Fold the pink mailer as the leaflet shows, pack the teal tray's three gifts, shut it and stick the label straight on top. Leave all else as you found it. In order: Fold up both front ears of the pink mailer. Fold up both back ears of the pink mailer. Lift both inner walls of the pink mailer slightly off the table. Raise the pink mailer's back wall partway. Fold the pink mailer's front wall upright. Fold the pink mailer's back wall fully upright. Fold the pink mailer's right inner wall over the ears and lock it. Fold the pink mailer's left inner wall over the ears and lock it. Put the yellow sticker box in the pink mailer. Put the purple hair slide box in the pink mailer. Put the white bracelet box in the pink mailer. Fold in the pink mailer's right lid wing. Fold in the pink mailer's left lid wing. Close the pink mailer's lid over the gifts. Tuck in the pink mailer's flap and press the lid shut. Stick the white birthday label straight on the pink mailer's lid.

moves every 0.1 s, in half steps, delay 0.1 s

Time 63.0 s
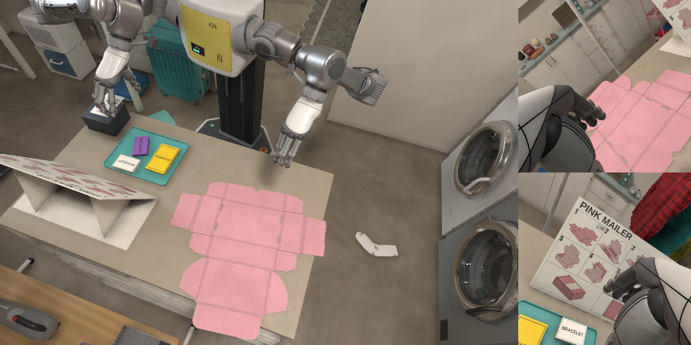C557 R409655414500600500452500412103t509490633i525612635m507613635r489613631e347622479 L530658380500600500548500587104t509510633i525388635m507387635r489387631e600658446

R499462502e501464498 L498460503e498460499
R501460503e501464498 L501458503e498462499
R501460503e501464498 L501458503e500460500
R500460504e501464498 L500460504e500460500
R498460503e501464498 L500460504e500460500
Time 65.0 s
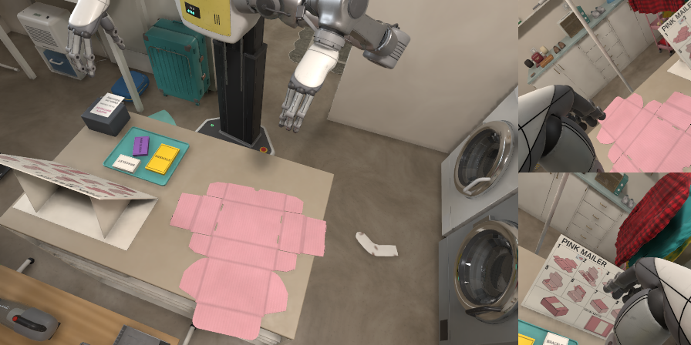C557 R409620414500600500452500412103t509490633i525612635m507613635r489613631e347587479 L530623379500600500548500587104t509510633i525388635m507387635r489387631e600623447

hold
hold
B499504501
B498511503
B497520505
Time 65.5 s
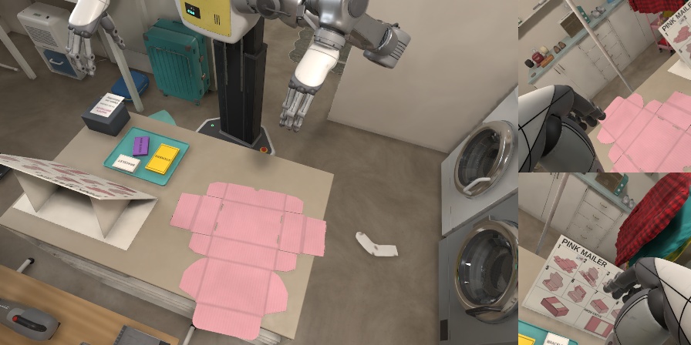C557 R409620414500600500452500412103t509490633i525612635m507613635r489613631e347587478 L531623380500600500548500588104t509510633i525388635m507387635r489387631e601623447

B496528508
B494536510
L506500502 B493543512
B492549513
B491554515
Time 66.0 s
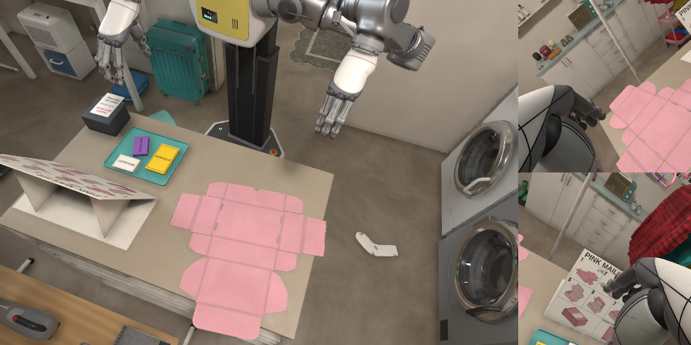C557 R434620404500600500455500411103t509490633i525612635m507613635r489613631e370586466 L557623375500600500545500589104t509510633i525388635m507387635r489387631e624623445

B490558516
B490561517
B489563517
B489563517
B489563517
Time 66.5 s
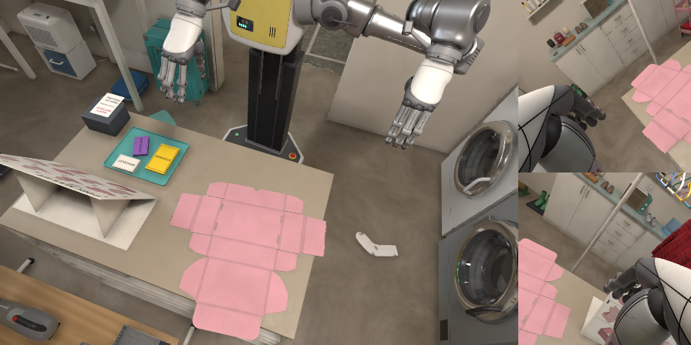C557 R474620392500600500461500408103t509490633i525612635m507613635r489613631e405586450 L598623370500600500539500592104t509510633i525388635m507387635r489387631e661623444

B490560517
B490557516
B491553515
B492548513
B494541511
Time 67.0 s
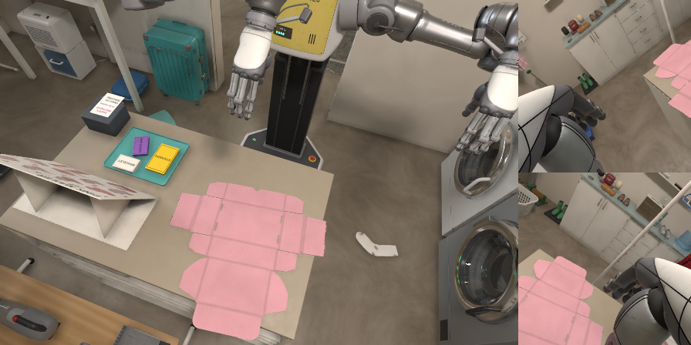C557 R510620383500600500466500406103t509490633i525612635m507613635r489613631e438587437 L636623368500600500534500594104t509510633i525388635m507387635r489387631e694622445

B495534509
B496527508
B497518505
B498509503
hold
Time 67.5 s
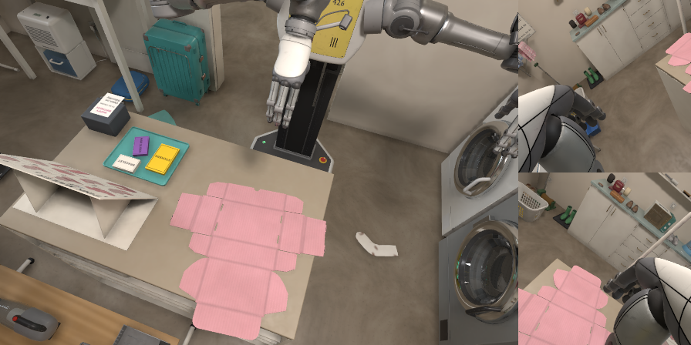C557 R526620379500600500468500405103t509490633i525612635m507613635r489613631e452587432 L652623367500600500532500595104t509510633i525388635m507387635r489387631e708622446

hold
hold
hold
hold
hold
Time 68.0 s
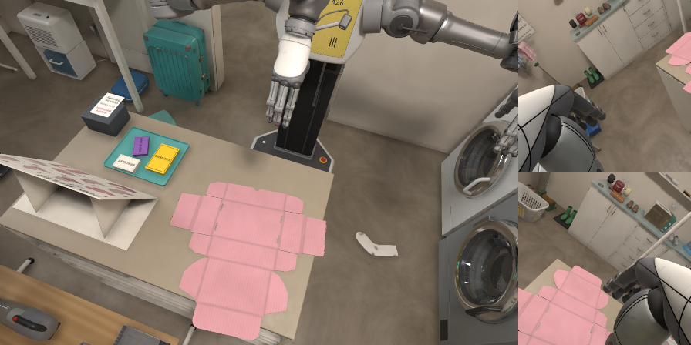C557 R526620379500600500468500405103t509490633i525612635m507613635r489613631e453586432 L651623368500600500532500595104t509510633i525388635m507387635r489387631e708623446

hold
hold
hold
hold
hold
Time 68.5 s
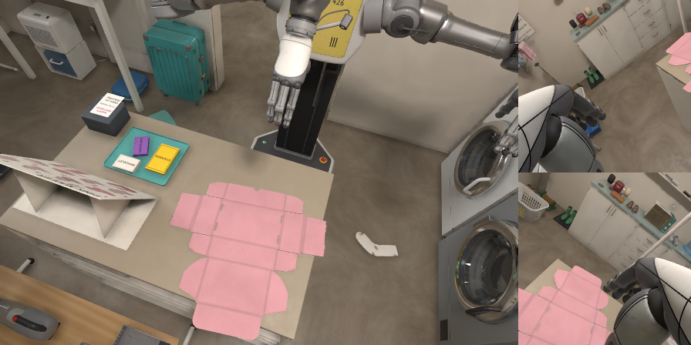C557 R526620379500600500468500405103t509490633i525612635m507613635r489613631e453586432 L651623368500600500532500595104t509510633i525388635m507387635r489387631e708623446

Li498500500m499509500r500503500
Li496500500m499532493r499527500
Li493500500m499556471r499558481
Li494500500m501551453r500562454
Li496500500m502530455r501538446
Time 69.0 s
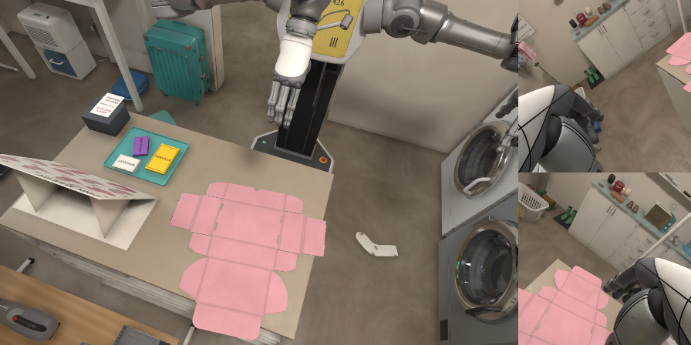C557 R526620379500600500468500405103t509490633i525612635m507613635r489613631e453586432 L651623368500600500532500595082t509510633i519388635m504435617r487433622e708623446

Lr502513464
Li499500500m500502490
Lm500501497r501500493
hold
Ri498500500m499491500r500498500
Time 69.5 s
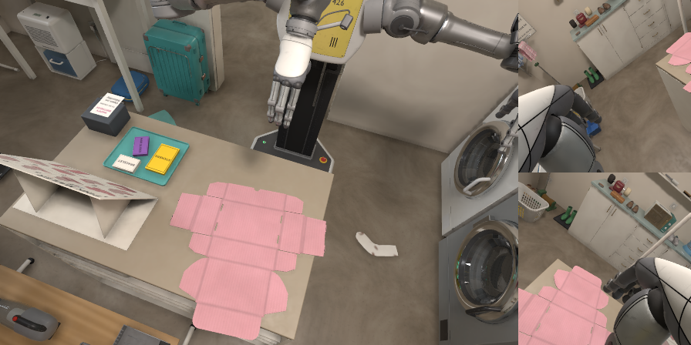C557 R526620379500600500468500405103t509490633i525612635m507613635r489613631e453586432 L651623368500600500532500595073t509510633i516388634m507453580r490457572e708623446

Ri496500500m498468493r499474500
Ri493500500m499444471r499442481
Ri494500499m501449453r500437454
Rm502470455r501462446
Ri498502499r502487464
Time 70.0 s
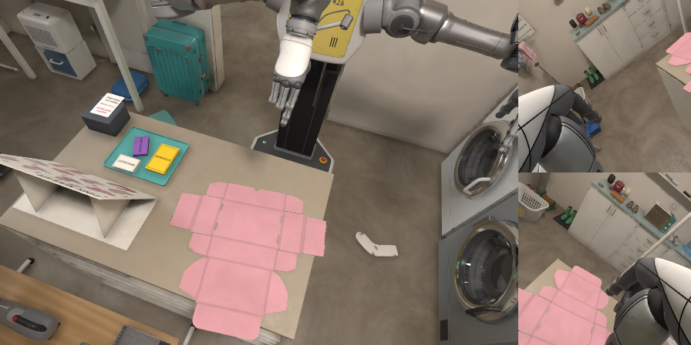C557 R526620379500600500468500405074t509490633i518610635m506552597r488547599e453586432 L651623368500600500532500595073t509510633i516388634m507453580r490457571e708623446

Rm500497490
Rr501500493
Ri500503499
R501500506501498498500
R506504509503496495500
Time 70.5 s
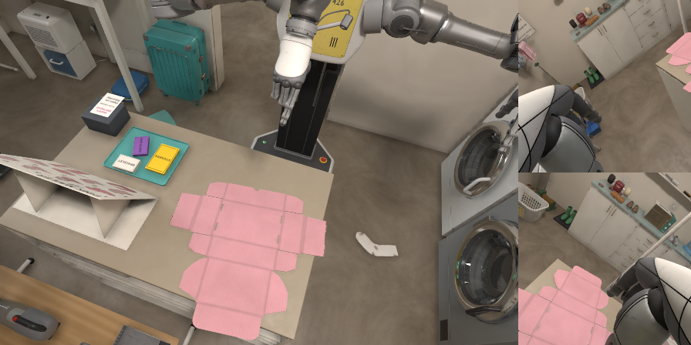C557 R526620379500600501469501405072t509490633i516610635m506547580r490544572e453587432 L651623368500600500532500595073t509510633i516388634m507453580r490457571e708623446

R511510512507494493500e498506499
R519516519511490490500e497504501
R526520526514486485500e494510501
R533522533518482479500e492516502
R540522538522480474500e490522501
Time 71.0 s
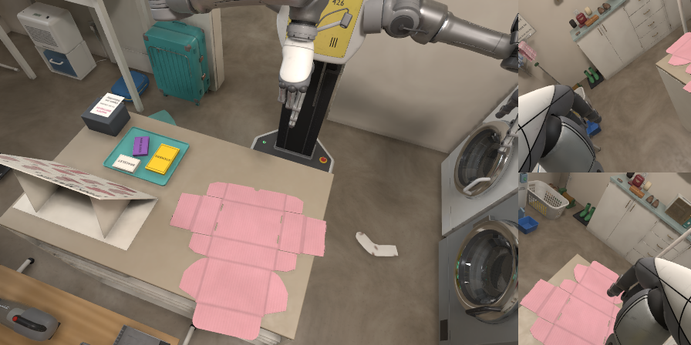C557 R533625385511599512480514403072t509490633i516610635m506547580r490544571e451589432 L651623368500600500532500595073t509510633i516388634m507453580r490457571e708623446

R546518544525480468500e490524501
R553512551529480462500e489524502
R558504554531480456500e485528505
R561490553532482449500e482534505
R560476550535486442500e481536507
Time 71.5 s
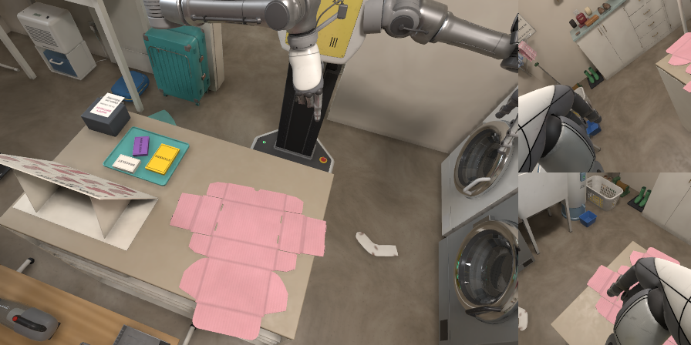C557 R546627397535586537503538408072t509490633i516610635m506547580r490544571e449593433 L651623368500600500532500595073t509510633i516388634m507453580r490457571e708623446

R559458542536492435500e480536509
R554440530537498431500e480542509
R545424512537506427500e482542510
R530414486539516425500e477544514
R512408455541526424500e479544515
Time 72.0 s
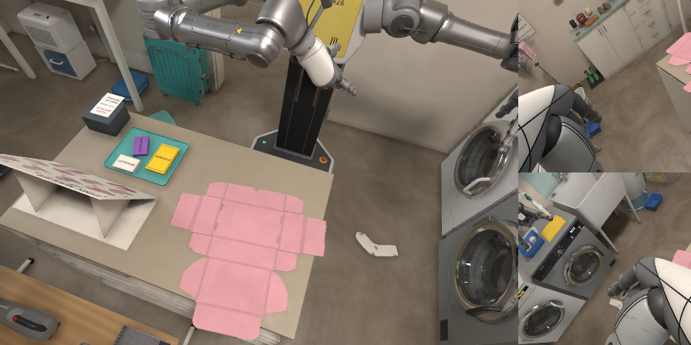C557 R562611405571538559534554423072t509490633i516610635m506547580r490544571e444601435 L651623368500600500532500595073t509510633i516388634m507453580r490457571e708623446

R491412425544536424500e478548517 Le499500497
R466426393547546426500e478552517
R438448363550556432500e477550521
R410482340555564440500e480550520
R385526327561572449500e480548520
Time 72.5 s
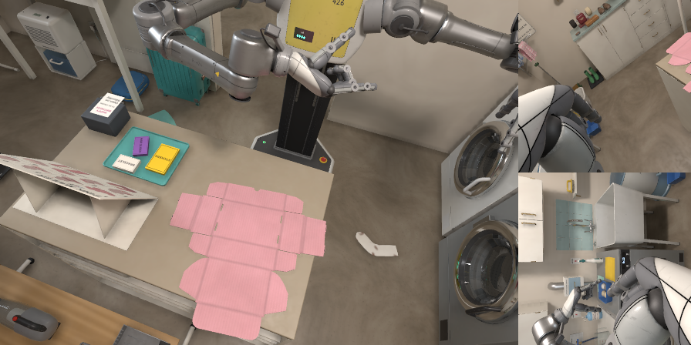C557 R553590372590461519541561432072t509490633i517610635m506547580r490544571e437614441 L651623368500600500532500595073t509510633i516388634m507453580r490457571e708623446

R367570329567574458500e480548523
R366610350571570467500e484544521
R388618386569560473500e491532513
R442606432566540475500e504526500
R493574467560522477500e512506489
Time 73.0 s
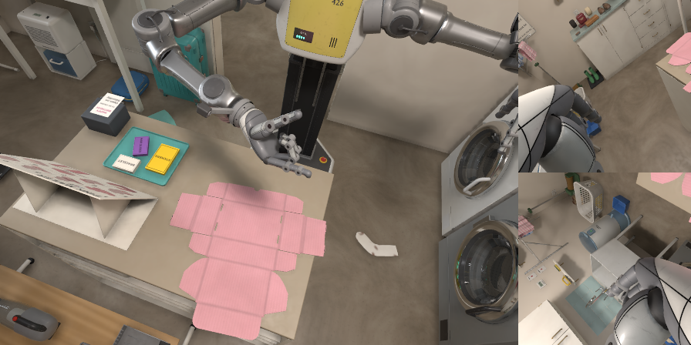C557 R524613334567449446531585457072t509490633i517610635m506547580r490544571e434623445 L651623368500600500532500595073t509510633i516388634m507453580r490457571e708623446

R520554487559512478500e516492482
R511554490564514482500e512482484
R489566495570518488500e511480486
R463584505576520489500e504480493
R440598519585526483500e495488504
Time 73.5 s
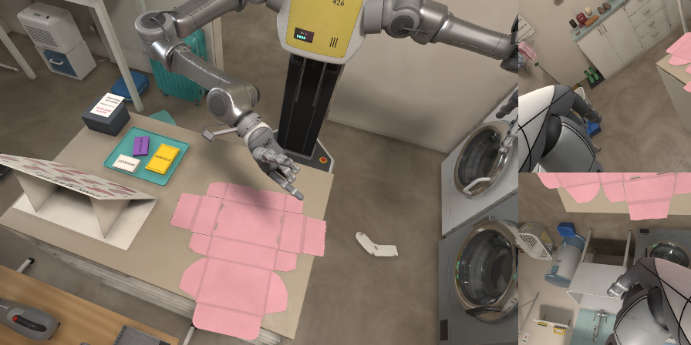C557 R522633330551481416543590505072t509490633i517610635m506547580r490544571e436620443 L651623368500600500532500595073t509510633i516388634m507453580r490457571e708623446

R405622537601540468500e483512520
R377630552611556452500e472538537
R367624562607564447500e468550546
R377608571596564450500e470554550
R394590577586560455500e474546548
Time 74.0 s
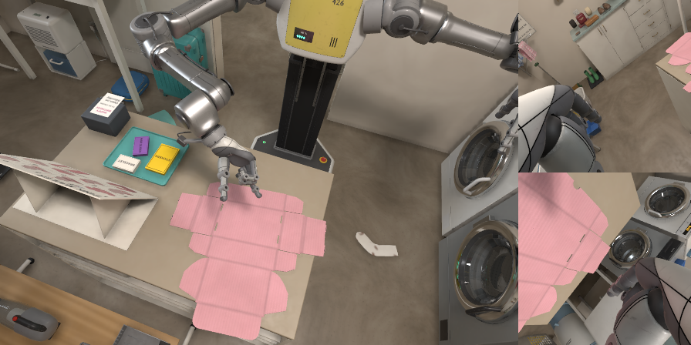C557 R492667343516551416584538539072t509490633i517610635m506547580r490544571e428629454 L651623368500600500532500595073t509510633i516388634m507453580r490457571e708623446

R409578582579554458500e477542547
R424564582571548463500e481540545
R436552578565542468500e486536541
R445540572559536471500e489530536
R455530564549532475500e490524531
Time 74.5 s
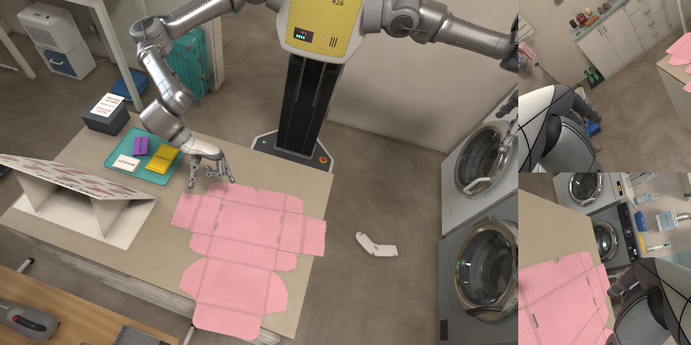C557 R474685366512589457599491509072t509490633i517610635m506547580r490544571e422639467 L651623368500600500532500595073t509510633i516388634m507453580r490457571e708623446

R463522557542526479500e492520528
R473516547535520482500e495516523
R479510536526514486500e496510517
R486506526518510490500e498508511
R492502516510506495500e500504504
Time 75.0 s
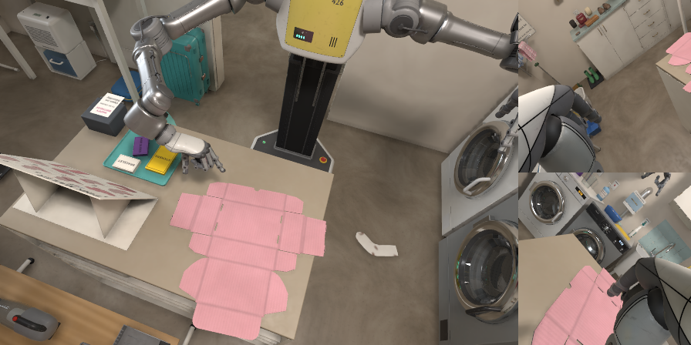C557 R467690378521596481596476487072t509490633i517610635m506547580r490544571e420642473 L651623368500600500532500595073t509510633i516388634m507453580r490457571e708623446

Re502504497
hold
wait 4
R500496504
hold
R498498503
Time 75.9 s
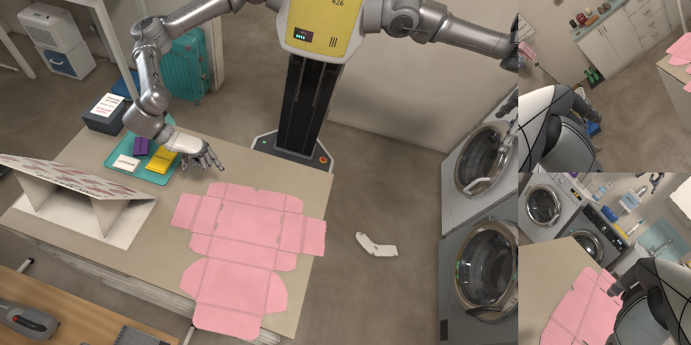C557 R467690379522596482596476486072t509490633i517610635m506547580r490544571e420642474 L651623368500600500532500595073t509510633i516388634m507453580r490457571e708623446

hold
hold
R501506503t501504501i500499501 L463524502497514501500t501496501i500502501
R501512503t501507501i500495501 L428552501493528503500t501493501i500505501
R499516502t502510500i500492500 L413566499492536505500t502490501i500508501
R499516502t502510500i500491500 L412566501494536506500t502490500i500509500
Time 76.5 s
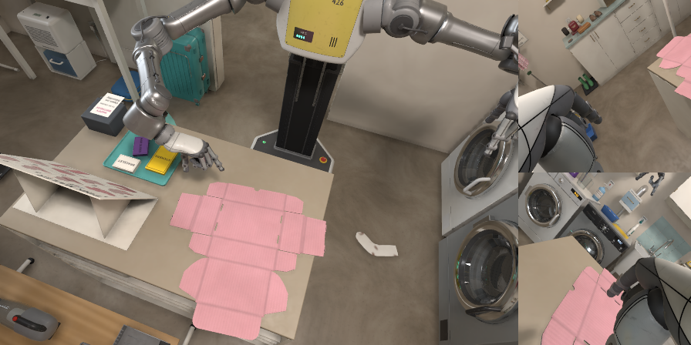C557 R467691379522596482596476486065t510495634i517606636m506547580r490544571e420644474 L642630367499600497544503590066t510505634i516392635m507453580r490457571e707627445

R498516503t502510500i500490500 L413566502494536506500t502491500i500510500
R498514503t502510497i500490497 L413564502492536505500t502491497i500510498
R499514502t502510493i499489493 L412564501492538505500t502491494i500510495
R501516503t503510490i500490490 L412566501494536506500t503490491i500510492
R501516503t502510491i500491491 L413566499493536507500t503490491i500510490
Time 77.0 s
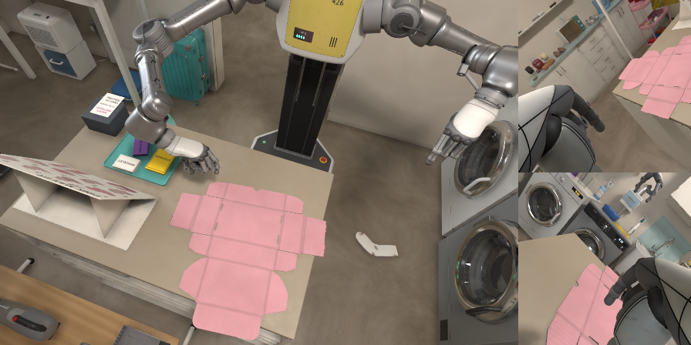C557 R467696379522596482596476486038t513513629i516588631m506547580r490544571e421646474 L619647366495600493570508571041t513488630i516410632m507453580r490457571e703633438

R502516501t501506499i501497500 L413566499491536506500t501496495i500504495
R503514502t500511499i501490499m501500497r500500498 L413564499491536506500t501498497i500504496e457566456
R503514502t500498500i500499498m500501500r499500500 L412566501492536505500i500503499e451570454
R502514504t500498497 L412566501494536506500t500499499e445568456
R503516502t500497498i500503498r500500501 L413566499494536506500t500498500
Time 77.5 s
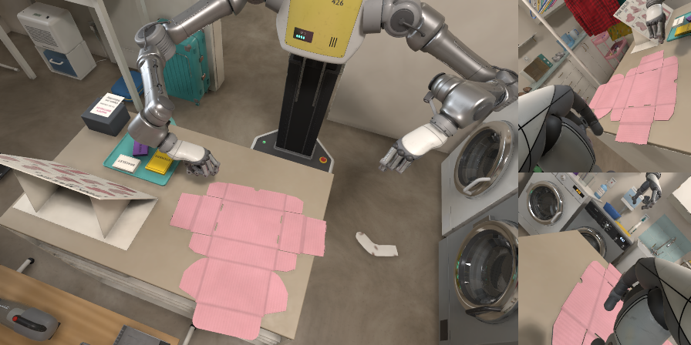C557 R468700379522596482596476486025t515521624i517579624m507547579r489544571e422648474 L596665365488599490589515544030t514482622i517419624m507453580r490457571e692648427

R503516502t499501501i500496499 L413566499492538505500t500499501i501502499
R503516502t500510501i502487497m501500497r500500497 L413566499492536505500t500495501i501506499m500500498r500500498
R503514502t500501500i500501501m500499500r500499500 L413564499491536506500t500498500i500499500m500499500r499500500
R506514502i499505501r500500501 L413564499492536505500t500498499i500501500m500500499
R506514502m500500502 L413564499492536505500t500501499i499497500m500500501r500500501
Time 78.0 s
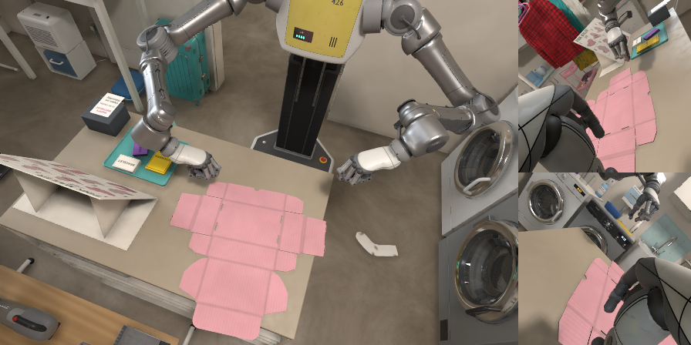C557 R468705378522596482596476486021t515524623i518576623m507547579r489543570e423651473 L573682364481598490597520512025t515478623i517422623m507453579r489457571e676661417

R504516500t500498499 L413566499494536506500
R504514500 L417568499492534505500
R506514502 L422572500492530505500
R506514502 L437582502495520504500
R506514502 L454586506499510502500
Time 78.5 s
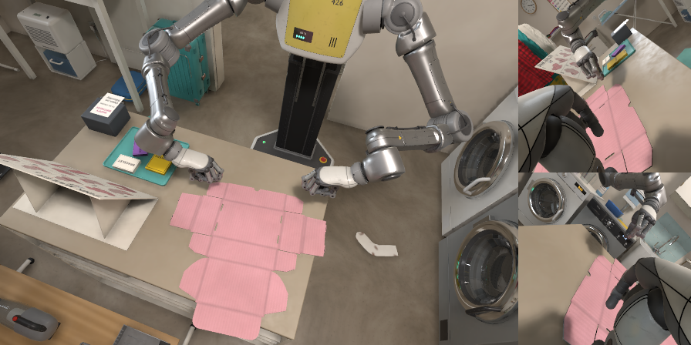C557 R470709378522596482596476486026t515521622i517580623m507547581r489544572e425653473 L551701364475596491595524482026t515479622i517420623m507453580r489457571e658671410

L478556505
L495520504497500501500
hold
hold
hold
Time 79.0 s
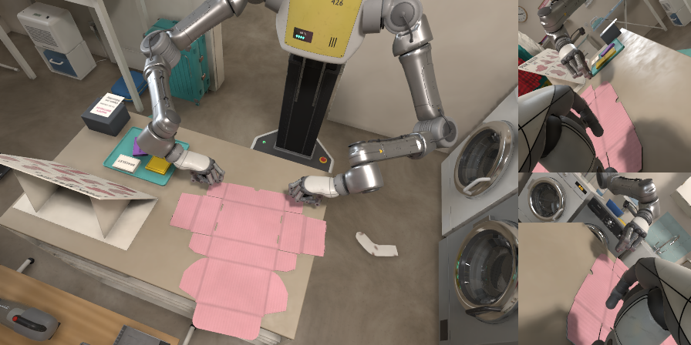C557 R470711378522596482596476486026t515521622i517580623m507547581r489544572e425654473 L547711364474596491595524479026t515479622i517420623m507453580r489457571e655674411

hold
hold
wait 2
R508526498 L498526499e485514505
R514552493501500503500 L494550494e476522508
R513550494 L493548496
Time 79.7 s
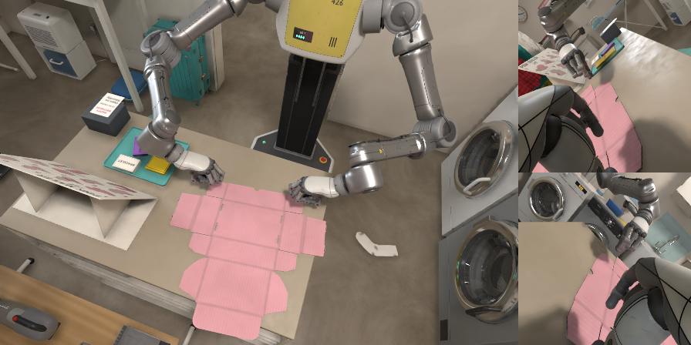C557 R471715378522596482596476486026t515521622i517580623m507547581r489544572e427656471 L547715364474596491595524479026t515479622i517420623m507453580r489457571e653677412

R507530497 L496528500500500500500
R503518502 L498516503
R502510504 L500510504
R502508504 L501508503
Rt500500501
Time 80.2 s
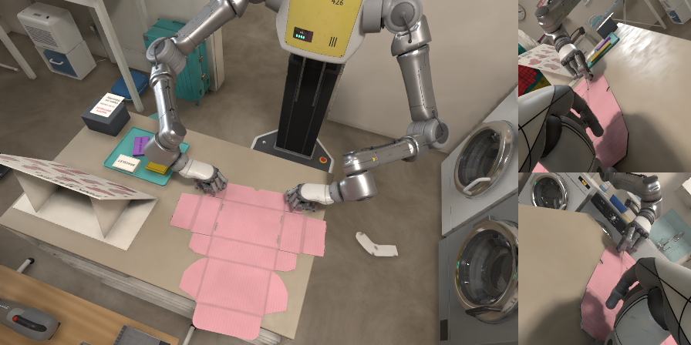C557 R472721377521596482596477486026t515521621i517580623m507547581r489544572e429658470 L546721363474596491595524479026t515479621i517420623m507453580r489457571e651678413

hold
Lt500501502
Rt500499502
R503502502 L498502503
R506500502 L495498504
R512500500t500499502 L487498506
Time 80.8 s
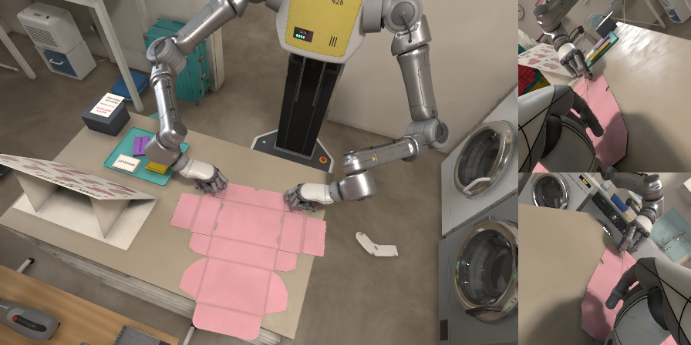C557 R473721377520596483596478486026t515521622i517580623m507547581r489544572e429658470 L546720363475596491595523479026t515479622i517420623m507453580r489457571e651678413

R517500499499500497500 L481500507
R517502499e505500492 L485500505
R512502500 L493500503
R507496500t500503501 L496494502
R507488500t501505501 L496486502t501496500
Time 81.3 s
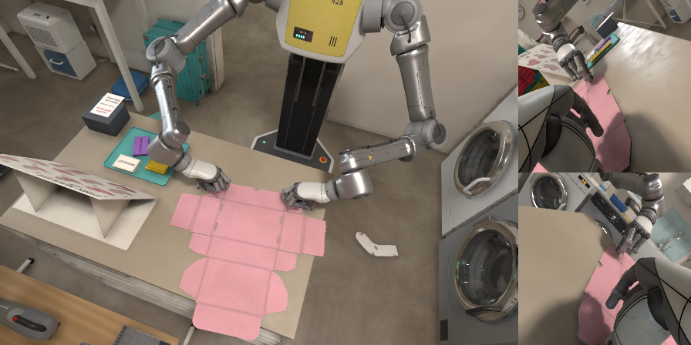C557 R475720376520596482596477486030t514517623i517580623m507547581r489544572e429658469 L543720364475596491595523479030t514482623i517420623m507453580r489457571e649678412

R507480500t501506500 L496478502t501495500
R508472503t501507499 L495472504t501494499
R512466503t501508499 L492468505t501493499
R516464501t502509498 L487466506t502492499
R523464498 L481464507t502491498
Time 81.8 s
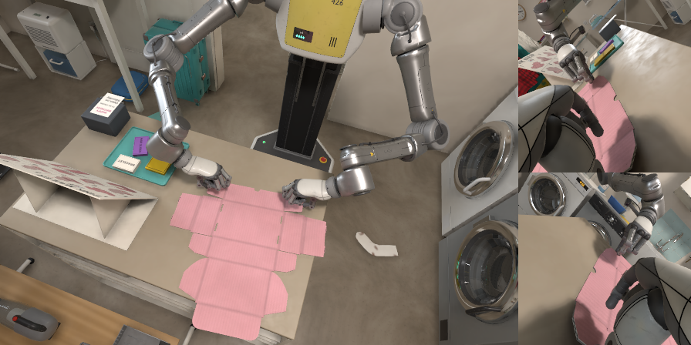C557 R476714376520596482596477486030t514517624i517580623m507547581r489544572e427655470 L542714364474596491595523479030t514483623i517420623m507453580r489457571e649677410

R528464497t502510498 L474462507t502491498
R537466495499498494500 L466466509501502506500t502490498
R544474495499498490500 L460474510504502509500
R548490495499498487500t501508499 L456490512504502512500t501492500
R549504494498498485500 L455502511502502515500
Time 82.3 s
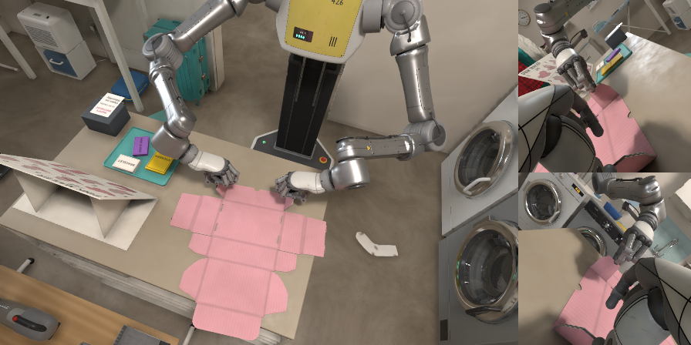C557 R485707374525595482595472487021t516526621i517580623m507547581r489544572e429655468 L533707366470595493594528478022t516474621i517420623m507453580r489457571e644676408

R549512494496498483500t500501500e524528485 L455512511501502517500t500499500
R548518495497498482500t500499500e527532487 L455518511503502518500t500501500
R540526497496498481500t500498501e533538490 L460526510504502519500t500502501
R533532497496498481500t499497501e534540491 L470532509504502519500t499503501
R523534498496498483500t499496501 L481532507503502518500t499504501
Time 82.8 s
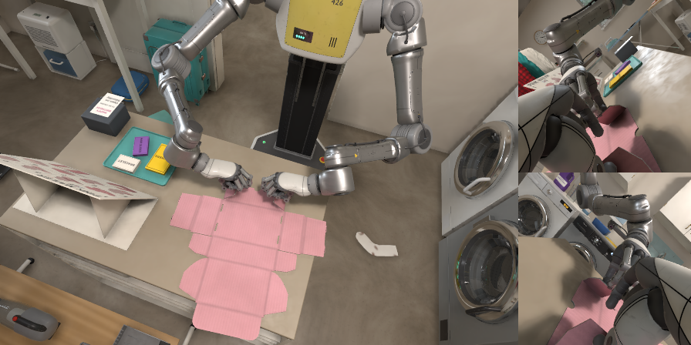C557 R497712373541589480589457490022t516526622i517580623m507547581r489544572e435663466 L521712368455589496587543478022t516474622i517420623m507453580r489457571e637683412

R514530500497498486500 L488528504502502515500t499504501
R509516501t499496500 L493516503t499504501
R503506502499500497500 L498506503
Rt499497500 L501500503t500503500
hold
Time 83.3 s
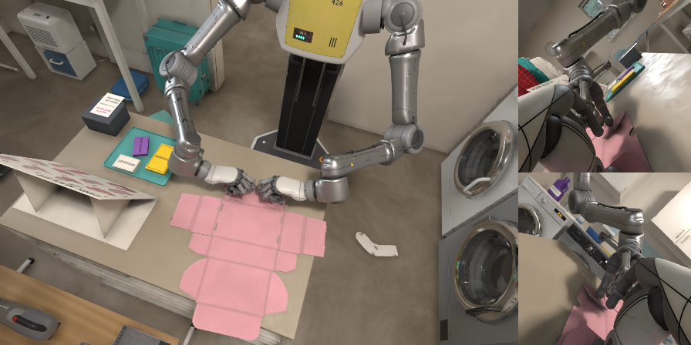C557 R499717372547586479587451491025t515522622i517580623m507547581r489544572e439668465 L519716369449586497584549477026t515478623i517420623m507453580r489457571e635686414

Rt499497501
hold
R499496502 L502496501
R494484501501500503500 L506482499499498497500
R491468504500502507500 L511468498498498492500
R482458505502502511500 L521460497498498489500
